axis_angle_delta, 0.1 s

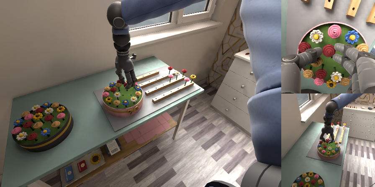R 734 -125 122, 1 0 -100, -89 -45 -1, 28, tips 0 -26 176, 15 25 178, -15 24 178. Base. Camera 136 -29 595, 70 -22 -68, -30 -96 0

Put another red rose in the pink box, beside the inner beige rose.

position: -0.1 0.0 0.1; gripper: 3.2; thumb: 0.0 -0.3 0.0; index: 0.0 0.3 0.0; middle: 0.0 0.3 0.0
base: 0.0 0.0 0.0
